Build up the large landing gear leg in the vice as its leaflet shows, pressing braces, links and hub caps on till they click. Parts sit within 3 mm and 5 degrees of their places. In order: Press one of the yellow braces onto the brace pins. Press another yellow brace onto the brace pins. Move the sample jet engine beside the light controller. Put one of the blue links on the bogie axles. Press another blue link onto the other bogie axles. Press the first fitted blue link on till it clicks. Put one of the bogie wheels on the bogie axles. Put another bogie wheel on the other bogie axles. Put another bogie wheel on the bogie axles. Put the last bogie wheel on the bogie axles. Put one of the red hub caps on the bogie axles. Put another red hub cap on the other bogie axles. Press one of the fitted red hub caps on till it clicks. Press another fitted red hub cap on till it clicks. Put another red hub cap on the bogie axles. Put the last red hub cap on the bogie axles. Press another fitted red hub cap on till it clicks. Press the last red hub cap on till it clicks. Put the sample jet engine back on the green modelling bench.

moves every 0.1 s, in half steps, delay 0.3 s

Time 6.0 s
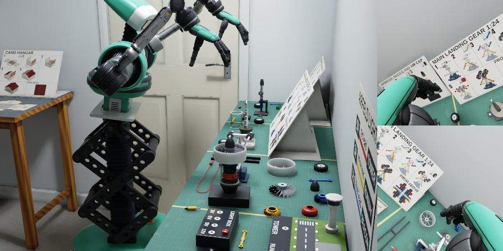C518 R515567632500600500600500497096t515488623i521606624m504606625r487607622l472604602e432577621 L544562734500600501400500502096t515512623i521394624m504394625r487393622l472396602e497542812

hold
Lm500502500
Li498500500m500519499r500511501l500502501
Li496500500m500544485r500542494l502524507
Li495500500m502554462r502563467l506554496
Lm502539457r503549448l507560468
Li498500500m502516471r502521458l505537455
Ll501510466
Lm500501494
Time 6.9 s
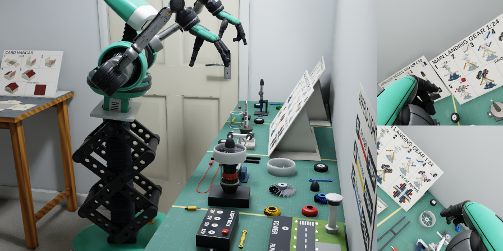C518 R515567632500600500600500497096t515488623i521606624m504606625r487607622l472604602e432577621 L544562734500600501400500502075t515512623i516395624m505448598r489451601l476440605e497542812

Li500501500m500500495r500499495l500499494
R506512518500498500500 L502522514500504500500t500494502i500506502
R518530545500494500500 L504560534500508500500t500489501i500511501l501499498
R525542565500492500500 L509584550500512500500t500489501i500515498
R526544571500492500500 L509590553499514502500t500490499i500511495
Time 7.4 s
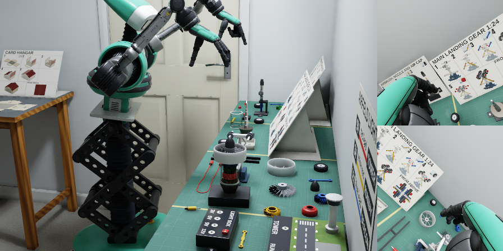C518 R515567632500600500600500497096t515488623i521606624m504606625r487607622l472604602e432577621 L544563734500600501400500503071t515512623i515396624m506456575r490460567l478462561e497542812

R525546568500492500500 L509590550499514502500t500491495i500510488e498548570
R527546567500490500500 L507590549500512500500t500489489i501511485e492546568
R525544565503490500500 L506588548500512500500t500489484i501511489e489548565
R525546565503492500500 L507590549500514500500t500491487i501510495e484548559
R527546567500492500500 L509590550500514500500t501489493i501509499
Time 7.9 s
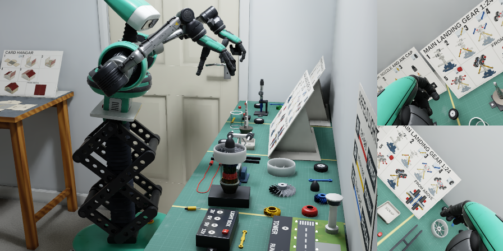C518 R522579649500600499600500504096t515488623i521606624m504606625r487607622l472604602e433578621 L546585747500600500401500514042t516494622i516417616m506456574r490460566l479461559e499554829

R528544568500490500500 L509588550500512500500t501490497
R525544568501490498500 L509588550498512499500t502489499i501506499
R524546567501492498500 L507590549500512500500t500499499i500503498
R525544565500492500500 L507588549500514500500t500494497i502510495m500500497r500500498l500500498e469540547
R525546565500492500500 L507590549500514500500t500502500i500501500m501500500r500501500l500500501e468534541
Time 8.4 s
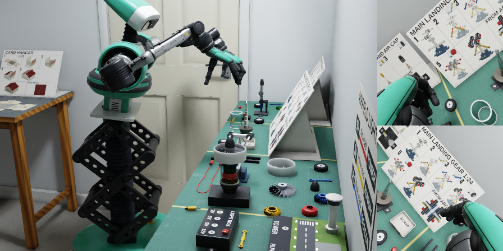C518 R530591667500600500599500513096t515488623i521606624m504606625r487607622l472604602e438575621 L548610760500600501403500526017t517477606i517432608m506456574r490460566l479461559e495567845

R527546567501492498500 L509590550498512499500t501498501m500500501r500500501l500500501e468534538
R527546567501492498500e544476515 L509590550498512499500t500500501i499500502r500500501l500500501e468534534
R517534549500494500500 L506566538500510500500t501490496i502510496m500500498r500499498l500500498
R507512521 L502528517500504500500t500498500i500499501m500500501r500500499l501500500
R500502503 Lt500501501m500500501r500500501
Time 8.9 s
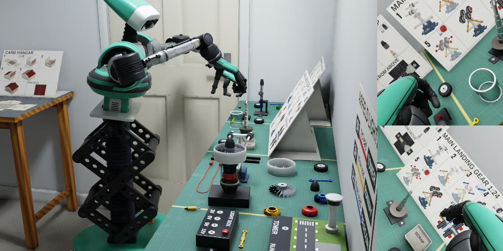C518 R537604685500600500598500521096t515488623i521606624m504606625r487607622l472604602e449569624 L551634773500600500407500538011t518473606i518436607m506456574r490460566l479461560e487578856

Ll500500501
hold
hold
hold
R500498500
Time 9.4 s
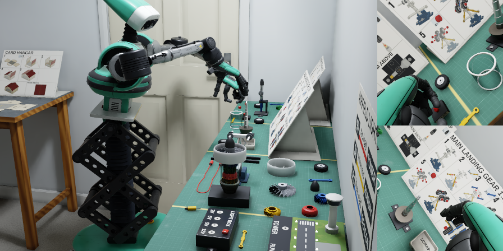C518 R538607690500600500597500522096t515488623i521606624m504606625r487607622l472604602e454566625 L551641776500600500409500541009t518471606i518435608m506457574r490460566l479461560e484581859

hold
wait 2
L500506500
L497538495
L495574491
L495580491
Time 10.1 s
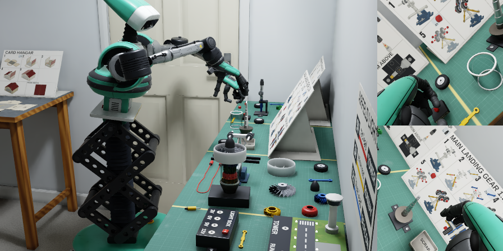C518 R538607690500600500597500522096t515488623i521606624m504606625r487607622l472604602e454566625 L551641776500600500409500540010t518471606i518435608m506457574r490460566l478461560e484581859

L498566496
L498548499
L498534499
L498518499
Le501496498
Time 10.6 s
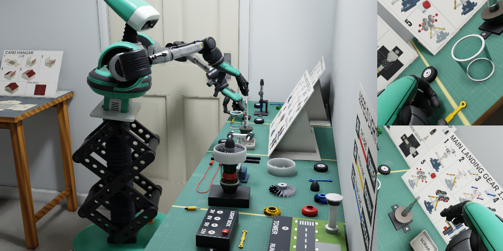C518 R539607690500600500597500522096t515488623i521606624m504606625r487607622l472604602e454566625 L550656775500600500409500541010t518471606i518435608m506457574r490460566l478461560e486588857

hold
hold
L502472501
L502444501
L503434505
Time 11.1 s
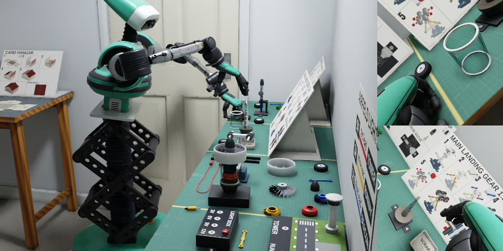C518 R539607690500600500597500522096t515488623i521606624m504606625r487607622l472604602e454566625 L550661775500600500409500541010t518471606i518435608m506457574r490460566l478461560e487589856

L504438511
L508438516
L509442515e493472509
L507464511
L502486504
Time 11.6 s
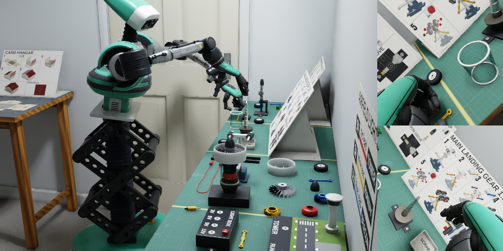C518 R538607690500600500597500522096t515488623i521606624m504606625r487607622l472604602e454566625 L551649776500600500409500540010t518471606i518435608m506457574r490460566l478461560e485585858

R500498500
hold
L502500501500498500500t500498501i500503500
L506502518500488500500t500495500i500505500
L513506535500478500500i501505500
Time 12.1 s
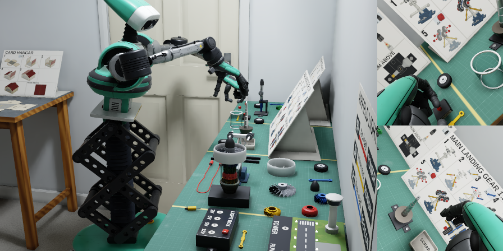C518 R539607690500600500597500522096t515488623i521606624m504606625r487607622l472604602e454567625 L552640778500600500409500540010t518471606i518435608m506457574r490460566l478461560e484581859

L515506545500474500500i501505500
L515506545500472500500i501505500
L515506545500472500500t500499500i500505500
L517508544500472500500t500498500i500505499
L517506544500472500500t500497500i500505499
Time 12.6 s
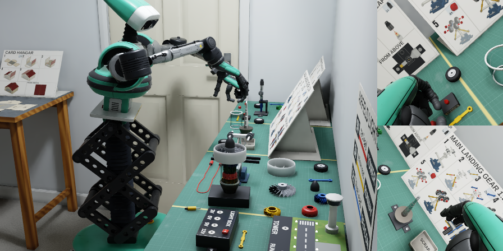C518 R539607690500600500597500522096t515488623i521606624m504606625r487607622l472604602e454566625 L554641784500600500404500528002t518466606i519441608m506457574r490460566l478461560e482581861

L513506541500474500500t500497500
L507504526500484500500t500497500
Lt500496500i500501500
L500498500t500496500
Lt500496500
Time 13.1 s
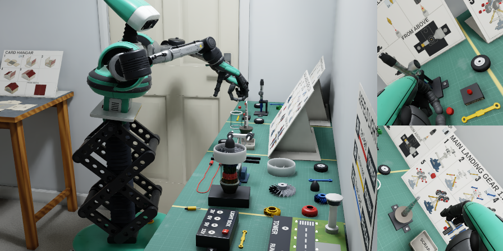C518 R539607690500600500597500522096t515488623i521606624m504606625r487607622l472604602e454566625 L559643796500600500400500502000t518463606i519448608m506457574r490460566l478461560e480583863

Lt500499499i500502499m500500499r500500499
Lt501498498i501504498m500500497r500500497l500500498
L496502486503506500500m500500497l501500497e508494493
L491506460506518499500t500498499m500500497r500500497e520492485
L489510440508528499500t500498499m500500497r500500497l501499498e527496478
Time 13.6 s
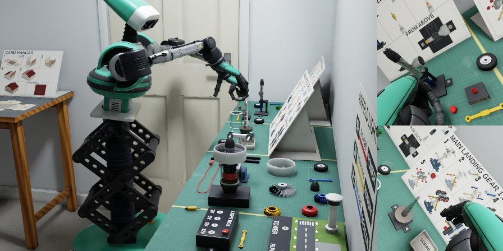C518 R539607690500600500597500522096t515488623i521606624m504606625r487607622l472604602e454566625 L559643797500600499400500500000t517460607i519448608m506457574r490460566l478461560e480583863

L487512436510530497500r500499498l500499498e527504475
L487514436510530497500r500499498
L485522438508530499500m500500499
L487536449507524498500i500502499
L493550469504514498500t500498499
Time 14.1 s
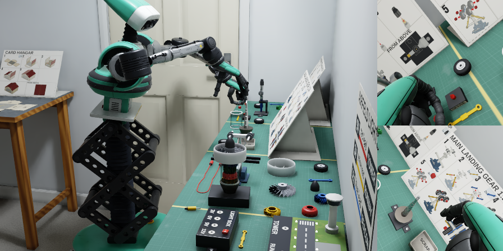C518 R539607690500600500597500522096t515488623i521606624m504606625r487607622l472604602e454566625 L557646785502600506402501520000t517460606i520449608m506456569r490459561l479460556e485582859

L497554488
L498546496
L498526499t500499499
L499510502i500501499
hold
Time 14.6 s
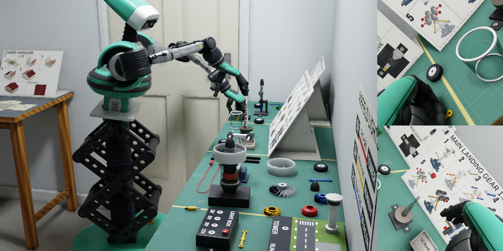C518 R539607690500600500597500522096t515488623i521606624m504606625r487607622l472604602e454566625 L555657776504599510406500534000t517460606i519449608m507456568r490459561l479460555e490587852

Li501501499
hold
L500500500
L500504500
L500508500
